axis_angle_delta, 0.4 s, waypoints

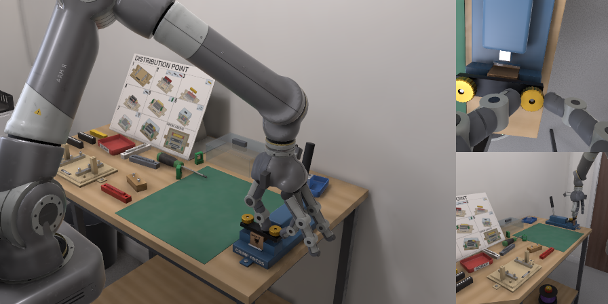R 483 -234 88, 0 0 -100, 15 -99 0, 23, tips 0 -24 176, 30 110 169, 0 22 178, -30 104 171. Camera -176 -710 637, 66 62 -42, 68 -73 0

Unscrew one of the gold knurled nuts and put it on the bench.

rotation: 0.00 0.00 1.00 52.2; gripper: 0.7; thumb: 0.0 0.7 -0.2; index: 0.0 -0.1 0.1; middle: 0.0 -0.9 -0.3; ring: 0.0 -0.6 0.4
